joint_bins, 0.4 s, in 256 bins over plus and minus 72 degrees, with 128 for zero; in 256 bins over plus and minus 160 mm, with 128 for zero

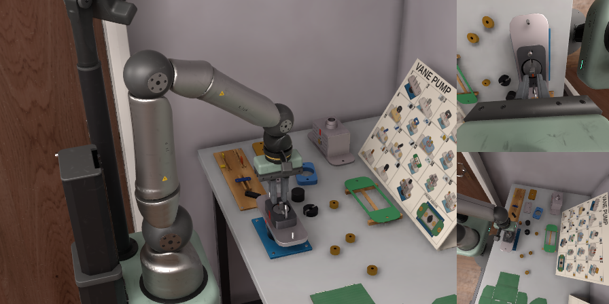R joints 4 -5 18 135 2 50 -77, 335 80 970, 1 0 -100, -100 0 -1, 16. Torso joints 462. Base. Camera -107 -1229 1993, 20 82 -54, 96 -27 -5

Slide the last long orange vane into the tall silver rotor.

124 124 132 119 130 141 134 37 128 128 128 128
